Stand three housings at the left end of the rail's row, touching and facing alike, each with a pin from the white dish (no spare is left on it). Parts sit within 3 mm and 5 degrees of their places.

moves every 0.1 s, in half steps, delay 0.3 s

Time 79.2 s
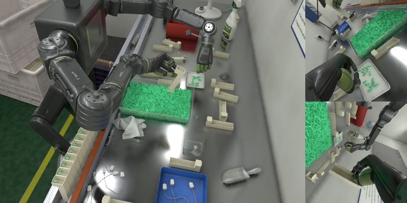C544 R532662451592534481520500598000t514540624i523552625m506553625r490543556l478542551e464629364 L568703508501600500525500597000t518464606i519446608m507457567r490459559l479460554e513646569

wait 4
L494480500e501486504
L489458500
L476440498500498500500
L462430494500496500500
L454426495
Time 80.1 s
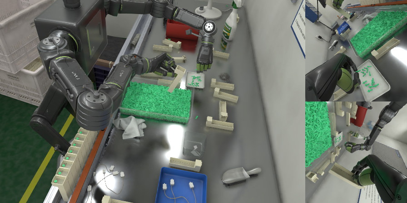C544 R532662451592534481520500598000t514540624i523552625m506553625r490543556l478542551e464629364 L567702507501600500525500597000t518464606i519446608m507457567r490459559l479460554e513645569

L452426496501496502500
L456430494e488464526
L461438492e490472519
L470452494500498500500e492482513
L478468497e496486508
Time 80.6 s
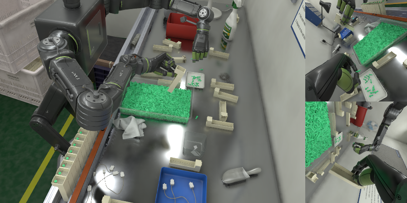C544 R531662451592534481520500598000t514540624i523552625m506553625r490543556l478542551e464629364 L558684506501600500522500598000t518464606i519446608m507457567r490459559l479460554e510637578

L487484500
L494492500499500503500
hold
L499498498500500500500
hold
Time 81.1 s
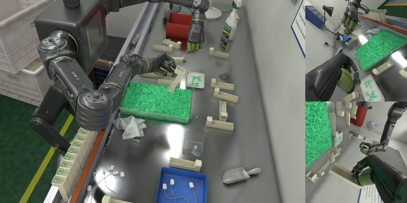C544 R532662451592534481520500598000t514540624i523552625m506553625r490543556l478542551e464629364 L551673505501600501520499598000t518464606i519446608m507457567r490459559l479460554e508632582

B495497500
B486493500
L491496499 B475487501
B466482501
B458478501
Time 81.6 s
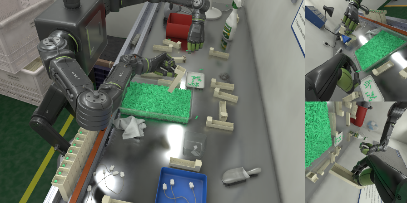C544 R532662451592534481520500598000t514540624i523552625m506553625r490543556l478542551e463629363 L551673505500600500520500598000t518464606i519446608m507457567r490459559l479460554e507632582

B451475501
B447472501
B444471501
B443470502
B443470502
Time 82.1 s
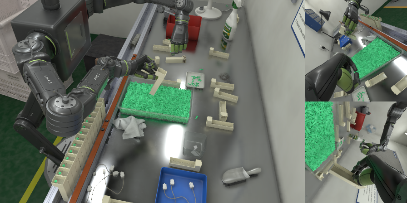C544 R512662446592534481520500598000t514540624i523552625m506553625r490543556l478542551e442629357 L532673500500600500520500598000t518464606i519446608m507457567r490459559l479460554e485632577

B445471501
B449474501
B455477501
B462480501
B470484501
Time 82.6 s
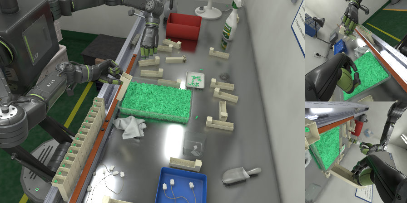C544 R476662435592534482519500598000t514540624i523552625m506553625r490543556l478542551e409629348 L495673490500600500519500598000t518464606i519446608m507457567r490459559l479460554e451632567

B480490501
B490495500
hold
hold
hold
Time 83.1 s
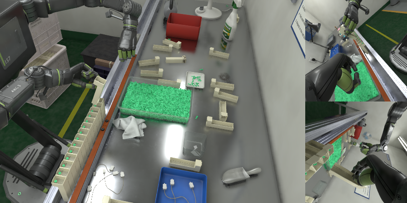C544 R455661429593533482519500598000t514540624i523552625m506553625r490543556l478542551e389629342 L473673484500600500519500598000t518464606i519446608m507457567r490459559l479460554e430632561

hold
L491494499
hold
hold
hold
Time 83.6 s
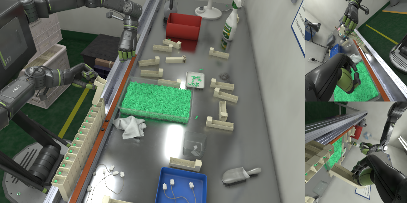C544 R456662430592534482519500598000t514540624i523552625m506553625r490543556l478542551e388629342 L474673484499600500519500598000t518464606i519446608m507457567r490459559l479460554e429632560

hold
R499498503499500498500 L497502499
R495500521497500492500 L498516494
R492504543496500482500 L500534487
R494508566495500474500 L503550484
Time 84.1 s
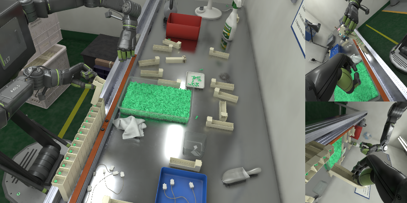C544 R455662429592534482519500598000t514540624i523552625m506553625r490543556l478542551e388629342 L474673484500600500519500598000t518464606i519446608m507457567r490459559l479460554e429632560

R494512579493502468500e576558577 L503554484
R493514581493502468500e570560590 L502546487
R492518575494500470500e552558581 L500532489
R491534548495500479500e526554555 L497514492499500498500t499497499i500503498m500499499l500500499
R492550520499500490500e505546526
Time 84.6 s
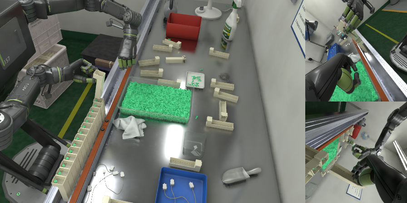C544 R454663440596519481519500598000t514540624i523552625m506553625r490543556l478542551e401639354 L474682481500600500519500598000t518464606i519446608m507457567r490459559l479460554e431636558

R494558502e492540507
R496562495e487536500
R496552495e489528500
R497536497
R497518499
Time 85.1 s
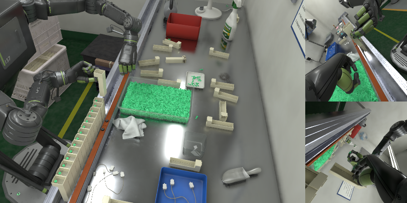C544 R453674454598500479521500598000t514540624i523552625m506553625r490543556l478542551e408653367 L474688480500600500519500598000t517463606i519446608m507456566r490459559l478460553e431638557

hold
hold
hold
L497498499
hold
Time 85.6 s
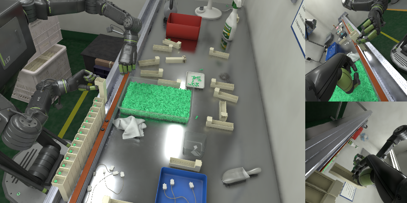C544 R453683453598501480520500598000t514540624i523552625m506553625r490543556l478542551e406658367 L475688480500600500519500598000t517463606i519446608m507456566r490459559l478460553e431638557

R499496496
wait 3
R496510489503492497500
R493524481506486494500
R491536482505488496500
R494540489e490512495
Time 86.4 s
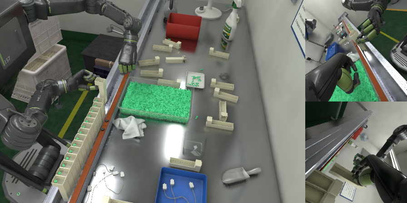C544 R453682453598500481519500598000t514540624i523552625m506553625r490543556l478542551e406658367 L474688480500600500519500598000t517463606i519446608m507456566r490459559l478460553e431638557

R498542494
R497540499
R497538497
R497530497
R497516497
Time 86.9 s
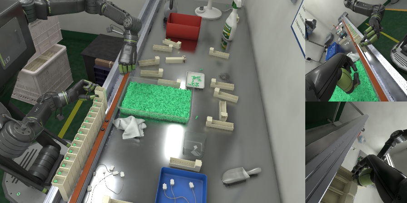C544 R452693450599498487513497599000t514540624i523552625m506553625r490543556l478542551e401661362 L474688480500600500519500598000t517463606i519446608m507456566r490459559l478460553e431638557

hold
hold
Rt502511497i498493497
hold
R499502498 Lt502498499
R499504498
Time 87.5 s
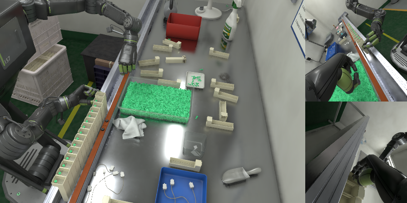C544 R452699450599498487513497599000t514540624i523552625m506553625r490543556l478542551e400665363 L474688480500600500519500598000t517463606i519446608m507456566r490459559l478460553e431638557

R498504501
R498504501
R497504499
R497502499
R499504498
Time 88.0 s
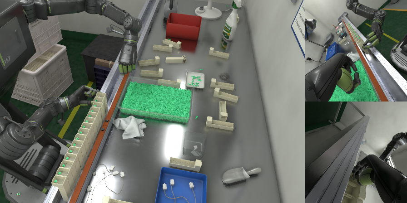C544 R452700450599498487513497599000t514540624i523552625m506553625r490543556l478542551e399665364 L474688480500600500519500598000t518464606i519446608m507456566r490459559l478460553e431638557

R497498499
hold
hold
hold
hold
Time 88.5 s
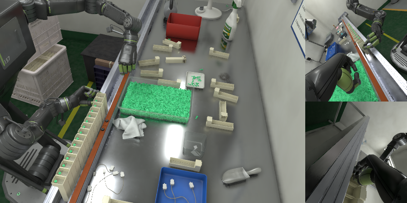C544 R452700450599498487513497599000t514540624i522552625m506553625r490543556l478542551e399666364 L474688480500600500519500598000t518464606i519446608m507456566r490459559l478460553e431638557

hold
Rt501508497i500496498m500496498
Rt500502499i500499499m500499499
Rt500499500i500501500m500501500
Rt500497500i500503500m500503500
Rt500496500i500504500m500505500
Rt500496500i499504500m500504500
Rt501497500i500502500r500499502l500499501
Rt501499500i500501500r500498506l500499503
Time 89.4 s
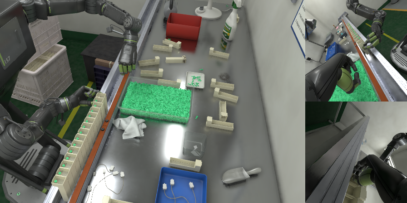C544 R452701450599498487513497599001t514538625i523554625m506555625r490543556l478542551e399666364 L474688480500600500519500598000t518464606i519446608m507456566r490459559l478460553e431638557

Ri501501500r500499504 Lt499498499
Rr501497504l501498506
Rr501498504l501499503
Rl500500503
Rr500500502l500500502
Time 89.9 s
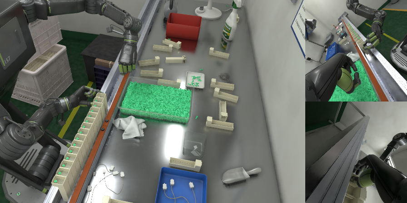C544 R452701450599498487513497599008t514535624i523557625m506559625r490542559l478541553e399666364 L474688480500600500519500598000t518464606i519446608m507456566r490459559l478460553e431638557

R494498500r499500502
R476498504m501500500r499501502l501499502
R458498506 L494494496499500496500
R448498508 L485484482496504482500
R449496505e491516503 L475472464492506467500
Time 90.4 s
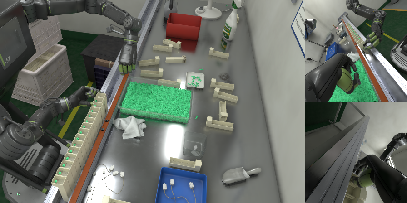C544 R452701450599498487513497599009t514535624i523558625m506559625r490540564l478539558e399666364 L474688480500600500519500598000t517464606i519446607m507456566r490459559l478460553e431638557

R455492493500502500500e492506494 L463460449489508451500
R461484474 L458454441486510441500
R464476445498504501500 L454452436482510438500
R466468423498506501500 L453458434482510438500
R471464417498506501500e437466425 L453476438481512441500
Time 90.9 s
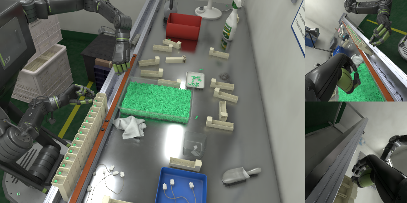C544 R440700451599499487513497599009t514535624i523558625m507558625r490540566l479539560e396670363 L471683473523597494523501597000t517464606i519446607m507456566r490459559l478460553e428637562

R474464420498506501500e432464428 L454494442480512443500e490560495
R486462431498508501500 L456512448477510447500e484604491
R502460440498510501500 L459526455476508451500e470624487
R518456443498514501500 L463534460477508453500
R536446445500516500500 L466534463478508457500
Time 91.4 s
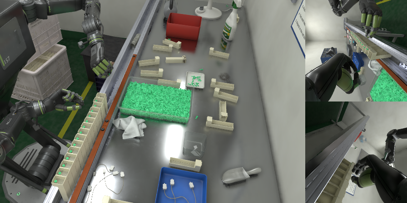C544 R431692431598499482518499598009t514535624i523558625m507558625r490540566l479539560e382662346 L460674455569567474534502594000t517464606i519446607m507456566r490459559l478460553e425642564

R552442448500518500500 L471532472484506466500
R564444458500522500500 L482530485491502480500
R569452473499524498500e541474513 L492524494497502491500
R576464494497524499500 L500512500499500496500
R575474509498522501500 L501502502
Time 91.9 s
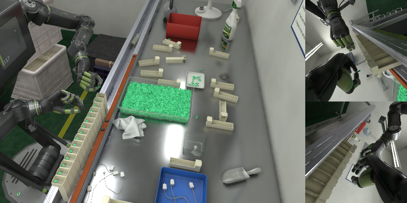C544 R437681416596500471529500596009t514535624i523558625m507558625r490540566l479539560e374649337 L451680444585532458542506591000t517464606i519446607m507456566r490459559l478460553e415672560

R558482514500518500500
R536488511499512498500
R512492504499506498500
hold
R496498501
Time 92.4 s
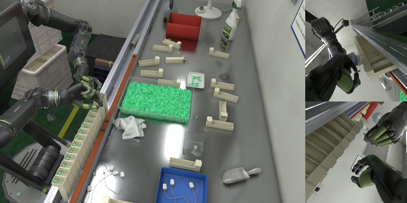C544 R456670412588500452548500588009t514535624i523558625m507558625r490540566l479539560e388646344 L450683442587524457543506590000t517464606i519446607m507456566r490459559l478460553e411676559

hold
L500500500499500498500
L501506502499500496500
L499510504496500495500
R497498499 L499510504496500495500
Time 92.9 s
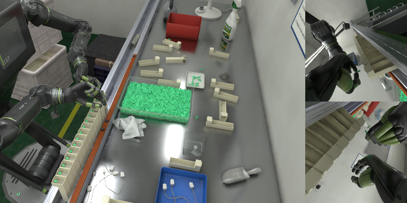C544 R459669412585499448552500585009t514535624i523558625m507558625r490540566l479539560e390647346 L450683442587524457543506590000t517464606i519446607m507456566r490459559l478460553e411676559

L499508504496498495500
hold
hold
hold
L500502500
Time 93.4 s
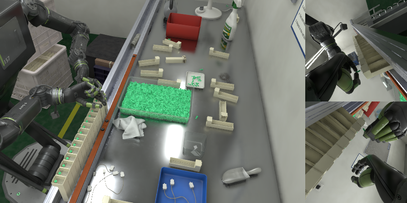C544 R459670412586499448552500586009t514535624i523558625m507558625r490540566l479539560e390647345 L450686443588520457543507590000t517464606i519446607m507456566r490459559l478460553e407680560

L500506500
L497508499
L497508499
L498504501
L498500501
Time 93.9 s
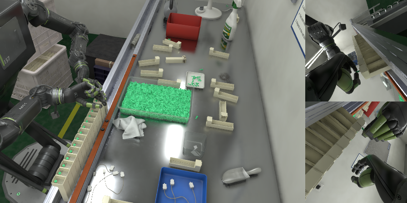C544 R459670412586499448552500586009t514535624i523558625m507558625r490540566l479539560e390647345 L451687443588519457542507590000t517464606i519446607m507456566r490459559l478460553e406680560

hold
hold
L498500501
hold
L498500501
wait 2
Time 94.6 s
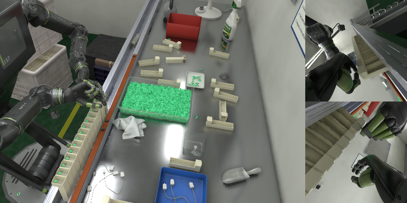C544 R459670412586499448552500586009t514535624i523558625m507558625r490540566l479539560e390647345 L451688443588519457542507590000t517464606i519446607m507456566r490459559l478460553e405681559

hold
L498500501
L498502501
Lt501497499
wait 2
L496500501
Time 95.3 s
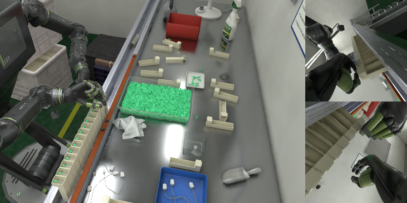C544 R459670412586499448552500586009t514535624i523558625m507558625r490540566l479539560e390647345 L451689443588519457542507590000t517464606i519446607m507456566r490459559l478460553e405682559

hold
hold
hold
Lt500499500i500502499
Lt500501500i500501500
Lt500502500i500498500
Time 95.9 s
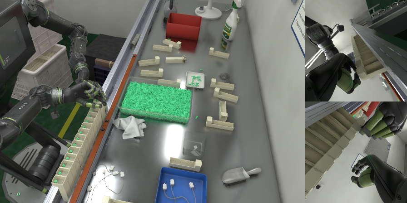C544 R459670412586499448552500586009t514535624i523558625m507558625r490540566l479539560e390647345 L450689443588519457542507590000t517464606i519446607m507456566r490459559l478460553e405682559

Lt500504500i499496500
hold
Lt500501500i499496500m500500502r500500501l500500501
Lm500499503r500501504l501501502
Li500498500m500499504r500501505l501502503
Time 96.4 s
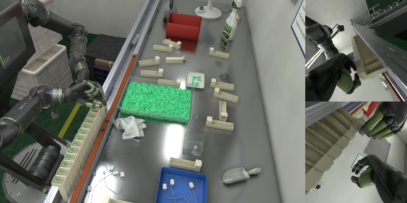C544 R459670412586499448552500586009t514535624i523558625m507558625r490540566l479539560e390647345 L450689443588519457542507590003t517467606i518443608m507456566r490459559l478460553e405682559

Lm500500502r500501504l501502503
Lm500500502
Lm500500502r500500502l500500502
hold
L498486501m500500502
